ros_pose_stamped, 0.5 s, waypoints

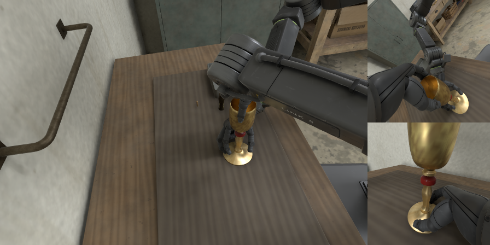R 549 47 768, -3 59 -80, 98 18 9, 49, tips 21 9 105, 20 66 105, 8 74 104, -8 35 51, -18 34 45. L 550 51 933, 1 0 -100, 22 98 0, 49, tips 12 -8 105, 20 -70 105, 4 -70 105, -8 -36 47, -18 -35 43. Camera 625 433 1316, 11 -66 -74, -99 -5 -10
right_pose: {position: {x: 0.5495, y: 0.0466, z: 0.7676}, orientation: {x: -0.596, y: -0.740, z: -0.232, w: 0.210}}
right_gripper: {position: 0.0490}
right_thumb: {thumb_x: 0.0209, thumb_y: 0.0086, thumb_z: 0.1045}
right_index: {index_x: 0.0198, index_y: 0.0660, index_z: 0.1052}
right_middle: {middle_x: 0.0083, middle_y: 0.0743, middle_z: 0.1040}
right_ring: {ring_x: -0.0082, ring_y: 0.0346, ring_z: 0.0507}
right_little: {little_x: -0.0182, little_y: 0.0339, little_z: 0.0455}
left_pose: {position: {x: 0.5495, y: 0.0509, z: 0.9327}, orientation: {x: 0.111, y: 0.994, z: 0.000, w: 0.005}}
left_gripper: {position: 0.0493}
left_thumb: {thumb_x: 0.0120, thumb_y: -0.0079, thumb_z: 0.1045}
left_index: {index_x: 0.0196, index_y: -0.0700, index_z: 0.1054}
left_middle: {middle_x: 0.0045, middle_y: -0.0696, middle_z: 0.1050}
left_ring: {ring_x: -0.0085, ring_y: -0.0358, ring_z: 0.0473}
left_little: {little_x: -0.0183, little_y: -0.0347, little_z: 0.0429}

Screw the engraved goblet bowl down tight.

right_pose: {position: {x: 0.5487, y: 0.0472, z: 0.7566}, orientation: {x: -0.599, y: -0.740, z: -0.226, w: 0.209}}
right_gripper: {position: 0.0332}
right_thumb: {thumb_x: 0.0130, thumb_y: 0.0163, thumb_z: 0.1040}
right_index: {index_x: 0.0194, index_y: 0.0660, index_z: 0.1055}
right_middle: {middle_x: 0.0053, middle_y: 0.0674, middle_z: 0.1047}
right_ring: {ring_x: -0.0082, ring_y: 0.0358, ring_z: 0.0475}
right_little: {little_x: -0.0182, little_y: 0.0349, little_z: 0.0439}
left_pose: {position: {x: 0.5492, y: 0.0495, z: 0.9313}, orientation: {x: -0.109, y: 0.994, z: 0.003, w: 0.000}}
left_gripper: {position: 0.0557}
left_thumb: {thumb_x: 0.0119, thumb_y: -0.0039, thumb_z: 0.1044}
left_index: {index_x: 0.0192, index_y: -0.0749, index_z: 0.1054}
left_middle: {middle_x: 0.0051, middle_y: -0.0753, middle_z: 0.1050}
left_ring: {ring_x: -0.0084, ring_y: -0.0347, ring_z: 0.0484}
left_little: {little_x: -0.0182, little_y: -0.0347, little_z: 0.0442}
